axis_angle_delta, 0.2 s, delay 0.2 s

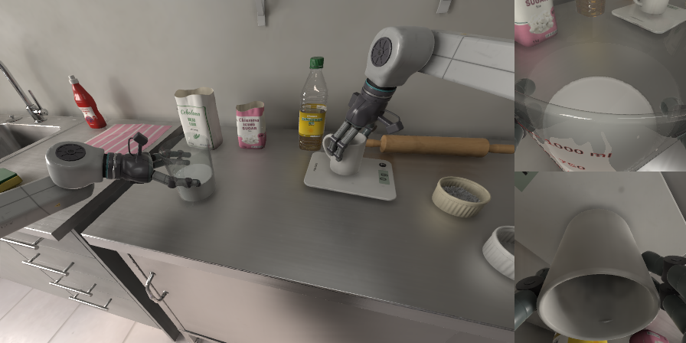R 776 -51 90, 17 19 -97, -73 68 0, 69, tips 0 -46 145, 12 41 146, -12 40 147. L 639 342 74, 58 -70 -41, -77 -64 0, 105, tips 0 61 146, 12 -62 147, -12 -59 147. Camera 247 27 400, 76 25 -60, 26 -96 -8

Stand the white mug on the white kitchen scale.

right position: 0.0 0.0 -0.5; rotation: 0.45 -0.87 -0.21 0.1; gripper: 5.4; thumb: 0.0 3.5 -0.8; index: 0.0 -3.0 -0.6; middle: 0.0 -3.0 -0.6
left position: 0.0 0.0 0.0; rotation: 0.54 -0.83 -0.11 0.1; gripper: 9.0; thumb: 0.0 -3.7 -0.1; index: 0.0 3.2 0.1; middle: 0.0 2.9 0.0
